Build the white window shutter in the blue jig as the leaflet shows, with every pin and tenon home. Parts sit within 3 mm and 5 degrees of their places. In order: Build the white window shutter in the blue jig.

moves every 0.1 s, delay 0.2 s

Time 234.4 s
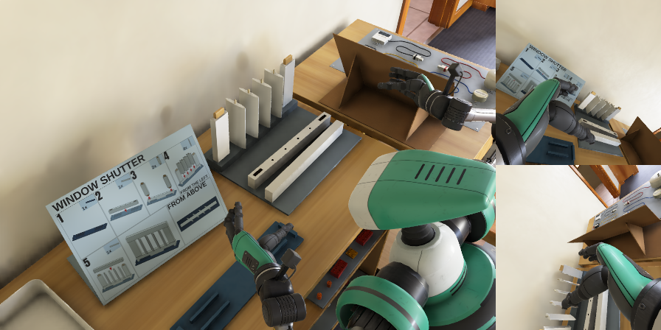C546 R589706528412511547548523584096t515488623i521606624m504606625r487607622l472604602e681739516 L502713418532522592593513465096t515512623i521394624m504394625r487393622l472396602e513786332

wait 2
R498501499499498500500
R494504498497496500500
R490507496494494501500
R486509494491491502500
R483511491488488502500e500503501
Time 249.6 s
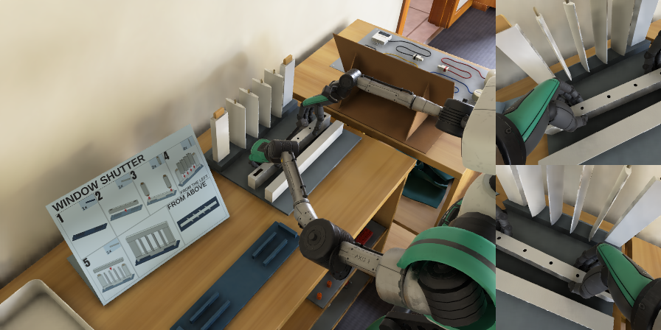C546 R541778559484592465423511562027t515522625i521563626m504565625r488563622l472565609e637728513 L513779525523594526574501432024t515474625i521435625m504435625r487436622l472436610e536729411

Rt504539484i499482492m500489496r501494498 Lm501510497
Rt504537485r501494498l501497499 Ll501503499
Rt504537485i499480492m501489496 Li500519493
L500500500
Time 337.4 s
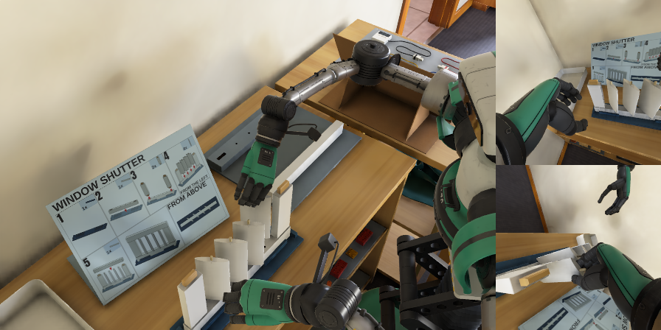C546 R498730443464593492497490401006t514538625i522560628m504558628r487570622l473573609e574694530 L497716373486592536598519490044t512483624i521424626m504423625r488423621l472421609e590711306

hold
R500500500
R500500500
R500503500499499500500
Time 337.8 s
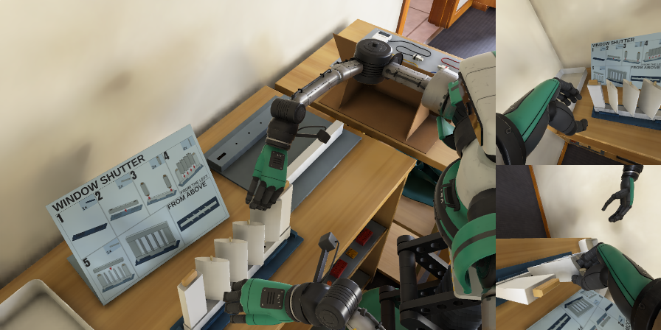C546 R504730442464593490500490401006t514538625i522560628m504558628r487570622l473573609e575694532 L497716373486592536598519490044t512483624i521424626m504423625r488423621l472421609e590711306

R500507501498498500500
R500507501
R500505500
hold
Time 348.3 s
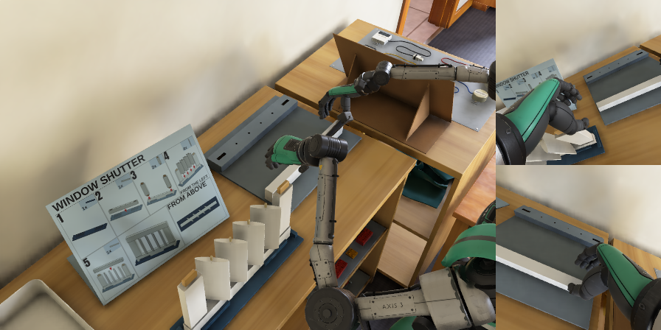C546 R557766555476593472422498562042t515518624i521575626m504576625r487576622l473578609e665703523 L523729475509596525578509439042t515481624i521425626m504425625r488424621l472422609e535725372

L506536543498500500500e511503535
L506536544498500499500e514502536
L506536544498500499500
L506535543498500500500
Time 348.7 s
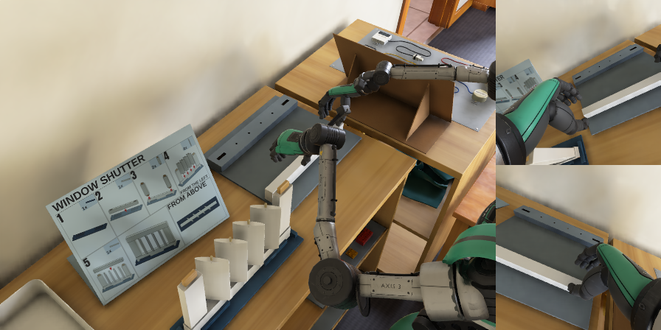C546 R557766555476593472422498562042t515518624i521575626m504576625r487576622l473578609e665703523 L527743494509598520578505437042t515481624i521425626m504425625r488424621l472422609e539726388

L505535542498500500500
R500499500 L505532539498500500500
L504527532498500500500
L502520523
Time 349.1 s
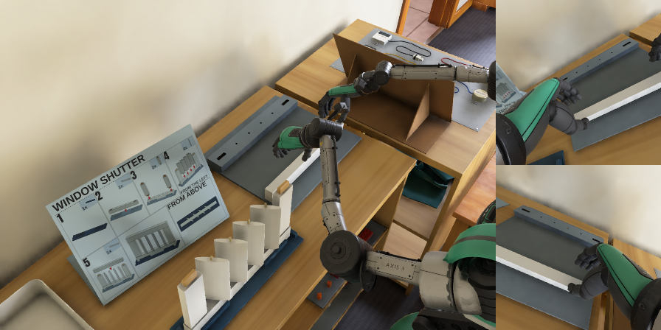C546 R557766555476593472422498562042t515518624i521575626m504576625r487576622l473578609e665703523 L530757512510598516577502437042t515481624i521425626m504425625r488424621l472422609e548726404

R500500500 L500511511
hold
hold
L499501499500500499500
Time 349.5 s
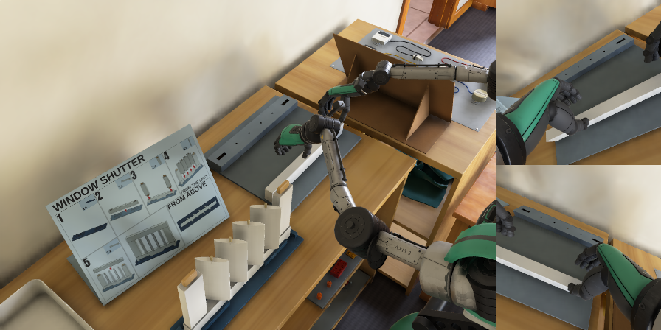C546 R557766555476593472422498562042t515518624i521575626m504576625r487576622l473578609e665703523 L532765522510599513577500436042t515481624i521425626m504425625r488424621l472422609e555723415

L500500499
hold
hold
hold
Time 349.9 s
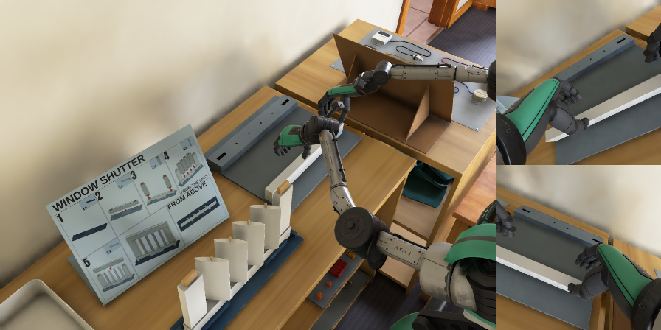C546 R557766555476593472422498562042t515518624i521575626m504576625r487576622l473578609e665703523 L532766522511599513577500436042t515481624i521425626m504425625r488424621l472422609e555723415

hold
R501499500 L500500500
hold
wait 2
R502509498 L503509500501500500500
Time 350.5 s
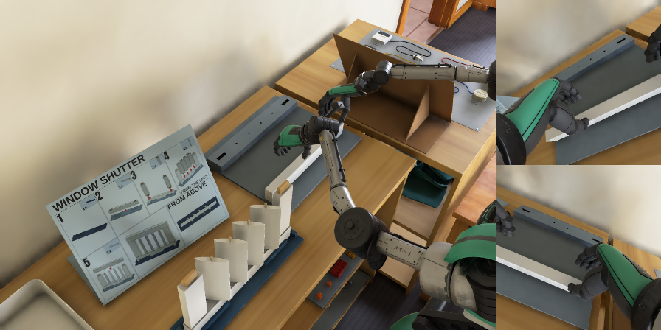C546 R557766556476593472422498562042t515518624i521575626m504576625r487576622l473578609e665703523 L532766522511598513577500436042t515481624i521425626m504425625r488424621l472422609e555723415

R503519497 L506518500
R503525497 L505523499501501501500
R501522499 L502521500
R500520500500501500500 L500520500e500501500
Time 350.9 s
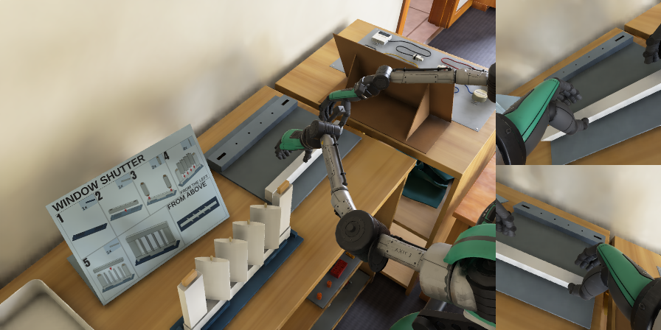C546 R558771555476593472422498562042t515518624i521575626m504576625r487576622l473578609e665705522 L533771522511598514577500436042t515481624i521425626m504425625r488424621l472422609e556725414

R500516500 L500516500e498497500
R500510499 L499508499e498497500
hold
hold
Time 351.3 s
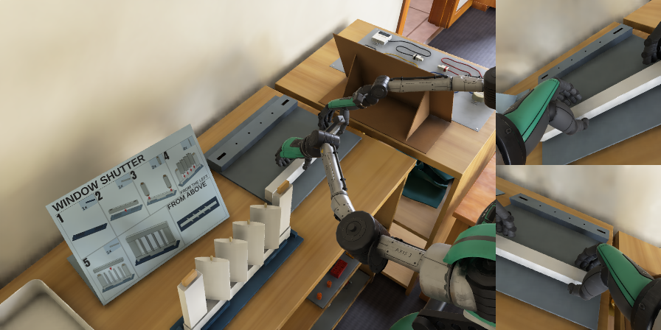C546 R558779555476593472422499563042t515518624i521575626m504576625r487576622l473578609e664708522 L533778522510598514576501436042t515481624i521425626m504425625r488424621l472422609e556726414

hold
Rt500504500i500497500m500497500r500497500l500496500 L500500500t500498500i500504500m500503500r500503500l500504500
Rt500507500i500495500m500495500r500495500l500494500 Lt500496500i500506500m500505500r500505500l500506500
Ri500495500m500495500r500495500l500494500 Lt500496500i500506500m500505500r500505500l500506500
Rt500505500i500494500m500495500r500494500l500495500 Lt500496500i500506500m500505500r500505500l500506500
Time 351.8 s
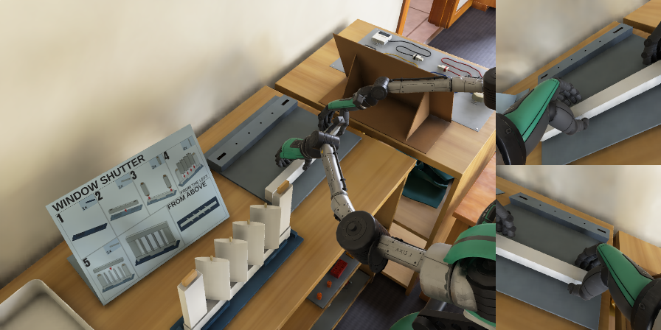C546 R558779554475593472422498563041t515519624i521574626m504575625r487575622l473577609e664709522 L533778522510598514576501436040t515481624i521426626m504425625r488425621l472423609e556726414

Rt500504500i500494500m500495500r500494500l500495500 Lt500496500i500506500m500505500r500505500l500505500
Rt500499500i500494500m500495500r500494500l500495500 Li500506500m500505500r500505500l500505500
Ri500494500m500495500r500494500l500496500 Lt500496500i500501500m500505500r500505500l501505500
Ri500500499m500495500r500500499l500496500 Lt500501500m500505500r500505500l501505500
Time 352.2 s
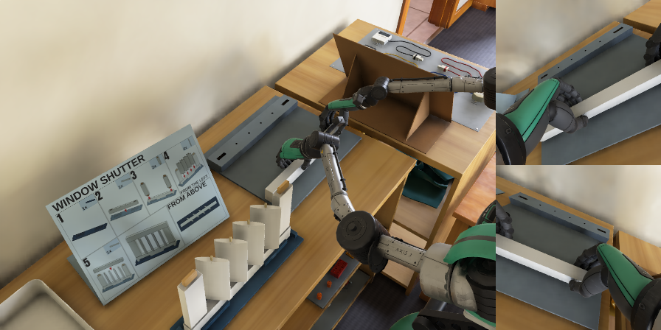C546 R558779554476593472422498563027t515525625i521567626m504568625r487567622l473569609e664709522 L533778522510598514576501436028t515476624i521434626m504432625r488432621l472431609e556726414

Rm500495500l500496500 Lt500499500i500504499m500501500r500506500l500506500
Rt500503500i500499500m499500500r500499500l500496500 Lt501485496i500511497m500503498r500502499
Rt501516496i500491498m500497498r500499500l500496500 Lt503470490i500517495m500506497r500503499
Rt503530491i499484496m500493497r501497499l500499500 Lt504462485i499519493m500509496r500504499
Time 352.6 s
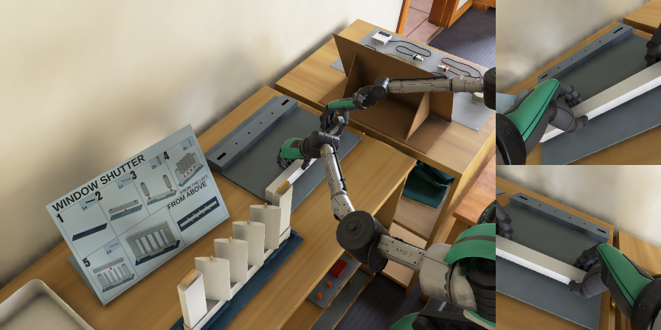C546 R558779555475593472422498563026t515522625i521565625m504563626r487565621l473564609e664709522 L533778522510598514576501436026t515477625i521436626m504436626r488437622l473437609e556726414

Rt504538485i499481493m500490496r501495499l500498500 Lm500508497l501502500
Rr501496499 Lt504463485i499520492m500509496
Rt504537485i499480492m501489495 Lr501505498l501503499
Rr500496499l501496499 Lr501506498
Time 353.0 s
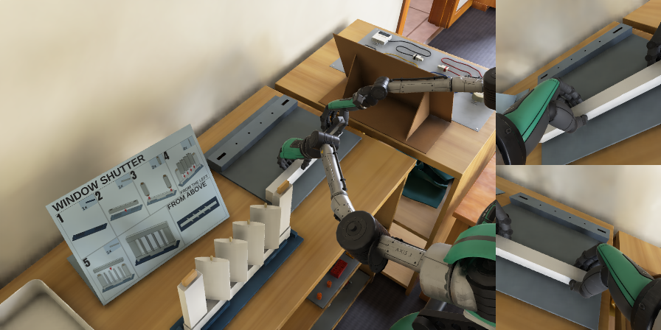C546 R558779554476593472422498563022t515525624i521562625m504563625r488563621l472563609e664709522 L533778522510598514576501435022t515474624i520438626m504437625r487437622l472438609e556726414

Lm501509497
R500498500 L500498500
R500489500 L500489500
R499477500 L500477499
R497464496 L497464495l500501500
R493457490e506479503 L494457490
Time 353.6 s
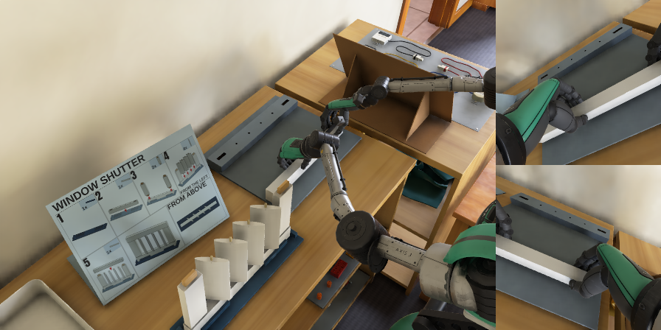C546 R558778554476593472422499562022t515525624i521562625m505563625r488563621l473562609e664708522 L533777522511598514576501435022t515474624i521438626m504437625r488437622l473439609e556726414

R488455481e502477503 L488455481500499499500
R483458474 L483457474
R479464467 L479463467
R476468463 L477468464e477493469
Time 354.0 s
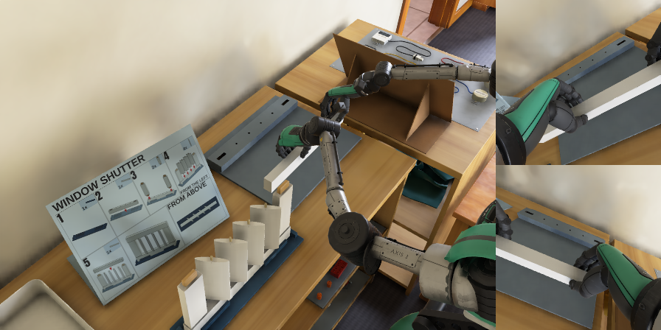C546 R555761551476593472422498562022t515525624i521562625m505563625r488563621l473562609e666701523 L531761518510598514576501436022t515474624i521438626m504437625r488437622l473439609e550722409

R474472461 L475471461e478493467
R474473460 L474472461e481493467
R474475460 L474474460
R474475460 L475474460
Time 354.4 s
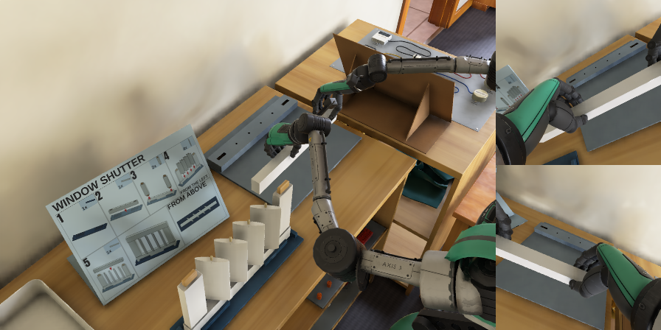C546 R546748536476593472421499562022t515525624i521562625m505563625r488563621l473562609e662695523 L521748504510598515577501436022t515474624i521438626m504437625r488437622l473439609e540720397

R475475459e475484493 L475475460
R475475459 L475475460
R475475458 L475475459
R475477458 L476476458
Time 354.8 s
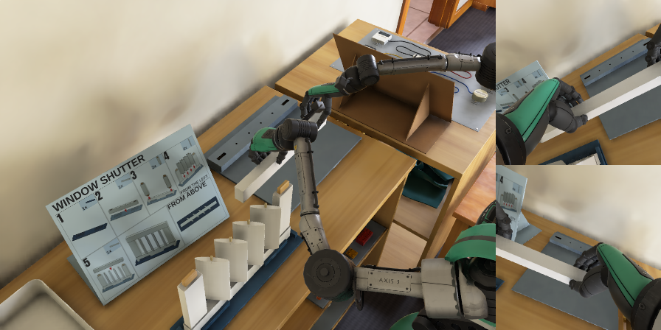C546 R536738519477593471421499561022t515525624i521562625m505563625r488563621l473562609e653689521 L510737488510598514577501436022t515474624i521438626m504437625r488437622l473439609e534718384

R476477457 L477476457500500499500
R477478456e473487485 L477477457
R478479455e473485483 L478478456e496489467
R479479455e473486481 L479479455
